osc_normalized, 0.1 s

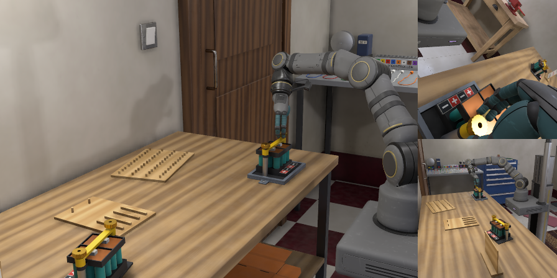R 453 -151 107, 0 0 -100, -24 97 0, 30, tips 13 18 105, 20 60 106, 5 61 105. Base. Camera -134 1259 573, 49 -82 -30, -86 -51 -3

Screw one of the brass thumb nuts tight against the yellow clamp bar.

[0.000, 0.000, 0.000, 0.000, 0.000, 0.000, 0.53, 0.000, 0.000, 0.000, 0.000, 0.000, 0.000, 0.000, 0.000, 0.000, 0.000, 0.000, 0.000]
